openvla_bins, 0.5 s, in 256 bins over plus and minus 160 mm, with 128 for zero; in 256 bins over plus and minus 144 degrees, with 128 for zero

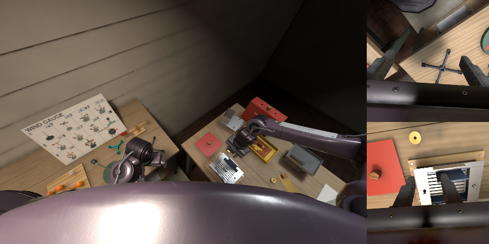R 277 175 733, 0 54 84, 59 68 -44, 42. L -146 202 594, 0 54 84, -100 -1 1, 110. Base. Camera 843, 0 -54 -84

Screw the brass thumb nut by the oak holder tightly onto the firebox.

151 119 185 128 104 91 100 128 128 128 128 128 128 255 128 128 128
